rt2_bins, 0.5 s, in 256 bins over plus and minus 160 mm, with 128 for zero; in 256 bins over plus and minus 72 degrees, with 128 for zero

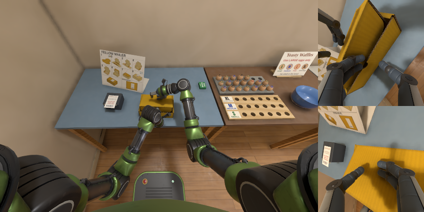R 631 22 950, 30 47 -83, 22 -88 -42, 29, tips 0 -24 146, 12 23 146, -12 22 147. L 517 1 898, 73 -4 -68, -64 -37 -67, 34, tips 0 27 145, 12 -22 146, -12 -26 146. Base. Camera 105 -1 1592, 57 0 -82, 0 -100 0

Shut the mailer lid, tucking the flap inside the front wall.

0 124 129 112 128 128 129 191 128 128 128 128 128 128 128 129 128 89 138 140 128 128 128 215 128 123 127 128 132 128 128 132 128 128 128 128
